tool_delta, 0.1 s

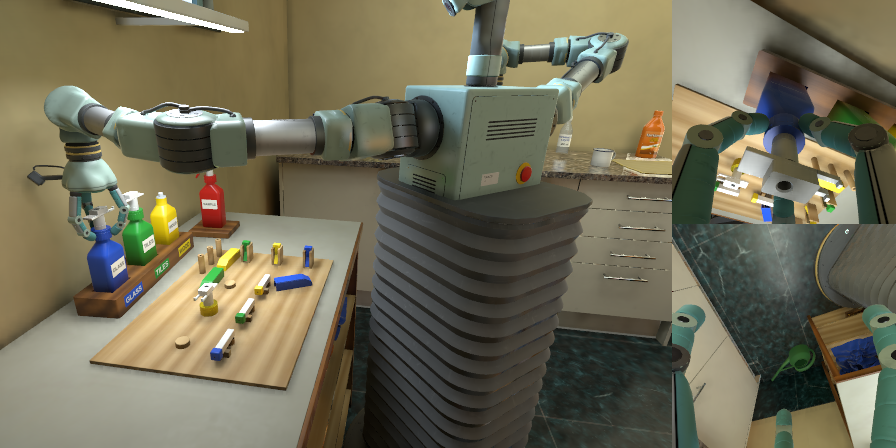R 492 182 1309, 0 100 0, -86 0 -51, 142, tips 0 -82 147, 71 41 147, -71 41 147. L -487 318 762, -1 100 0, -74 -1 68, 33, tips 0 24 147, 21 -12 147, -22 -13 146. Base. Camera 494, 1 36 93, 100 -2 0

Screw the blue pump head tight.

R500500500500500500500 L500500500500500447507t500505500i504497500m496499500 B500500500
